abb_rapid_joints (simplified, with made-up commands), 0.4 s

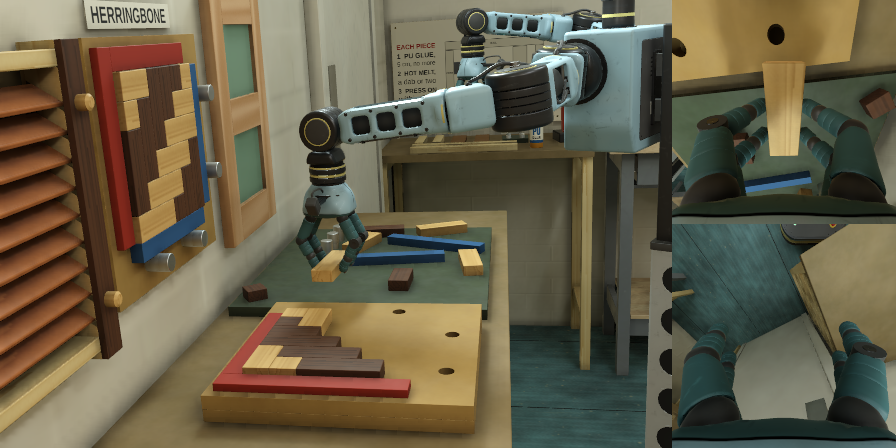R joints 106 45 -93 94 102 -98 -40, 493 -195 249, 0 0 -100, 0 100 0, 112, tips 19 -66 131, 19 66 131, -19 66 131, -19 -66 131. L joints 96 109 -102 89 -91 83 2, 291 632 96, 1 0 -100, 93 36 1, 31, tips 18 23 131, 19 -24 131, -19 -23 130, -19 24 131. Torso joints 746. Base. Camera -513 1551 462, 63 -74 -24, -77 -64 -7
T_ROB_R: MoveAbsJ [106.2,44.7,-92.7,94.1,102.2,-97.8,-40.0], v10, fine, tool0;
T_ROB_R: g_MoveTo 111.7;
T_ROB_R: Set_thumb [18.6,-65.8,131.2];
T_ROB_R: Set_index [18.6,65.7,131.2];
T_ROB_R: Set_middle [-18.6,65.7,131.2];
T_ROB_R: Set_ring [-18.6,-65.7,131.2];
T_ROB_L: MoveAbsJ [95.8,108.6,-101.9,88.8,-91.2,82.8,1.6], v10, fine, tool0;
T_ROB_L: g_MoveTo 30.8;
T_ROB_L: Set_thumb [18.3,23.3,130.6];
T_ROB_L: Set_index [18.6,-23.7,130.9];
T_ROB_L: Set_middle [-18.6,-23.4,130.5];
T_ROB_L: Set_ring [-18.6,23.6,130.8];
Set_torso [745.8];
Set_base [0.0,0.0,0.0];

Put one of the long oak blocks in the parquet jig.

T_ROB_R: MoveAbsJ [106.2,44.6,-92.7,94.0,102.2,-97.8,-40.1], v10, fine, tool0;
T_ROB_L: MoveAbsJ [96.7,114.2,-101.1,75.5,-91.3,84.3,-13.1], v300, fine, tool0;
T_ROB_L: g_MoveTo 15.8;
T_ROB_L: Set_thumb [18.3,15.7,129.0];
T_ROB_L: Set_index [18.6,-11.1,127.3];
T_ROB_L: Set_middle [-18.6,-11.7,127.0];
T_ROB_L: Set_ring [-18.6,11.1,127.2];
